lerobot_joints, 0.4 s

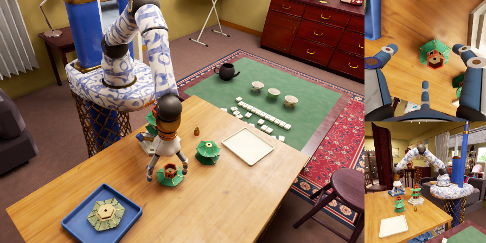R joints 8 44 -14 93 10 43 -116, 542 -172 85, 0 -5 -100, -1 100 -5, 121, tips 0 -69 147, 59 34 147, -59 34 147. Torso joints 583. Base. Camera 930 -557 757, -49 59 -64, 73 68 5
{"j1.pos": 8.1, "j2.pos": 44.0, "j3.pos": -14.2, "j4.pos": 93.0, "j5.pos": 9.9, "j6.pos": 43.5, "j7.pos": -116.1, "grip.pos": 85, "thumb_x.pos": 0.0, "thumb_y.pos": -68.9, "thumb_z.pos": 146.9, "index_x.pos": 59.1, "index_y.pos": 34.5, "index_z.pos": 147.2, "middle_x.pos": -59.4, "middle_y.pos": 34.5, "middle_z.pos": 147.1, "t1.pos": 582.8, "forward.pos": 0.0, "left.pos": 0.0, "turn_left.pos": 0.0}

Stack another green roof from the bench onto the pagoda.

{"j1.pos": 8.9, "j2.pos": 46.6, "j3.pos": -13.5, "j4.pos": 93.0, "j5.pos": 10.4, "j6.pos": 40.8, "j7.pos": -116.1, "grip.pos": 86, "thumb_x.pos": 0.0, "thumb_y.pos": -69.0, "thumb_z.pos": 146.9, "index_x.pos": 59.4, "index_y.pos": 34.8, "index_z.pos": 147.1, "middle_x.pos": -59.7, "middle_y.pos": 34.8, "middle_z.pos": 147.0, "t1.pos": 582.6, "forward.pos": 0.0, "left.pos": 0.0, "turn_left.pos": 0.0}
